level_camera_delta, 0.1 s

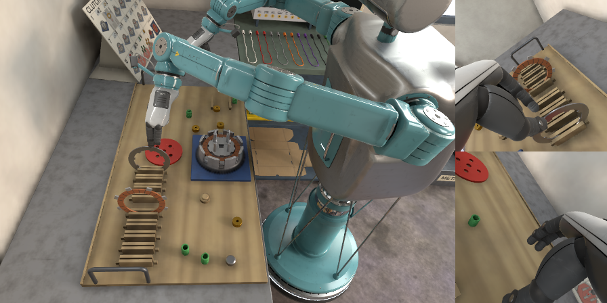R -65 580 945, 0 100 0, -89 0 -46, 79, tips 15 0 124, 24 94 125, 6 94 125. L -144 557 565, -18 98 0, -4 0 100, 4, tips 15 -33 124, 15 -61 126, 6 -44 74. Base. Camera 1552, 6 72 69, 100 -8 0

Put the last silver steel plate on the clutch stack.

R500500500500500500501t500500500i500500500m500500500 L500501500500500500501t500499500i500500500m500500500 B500500500
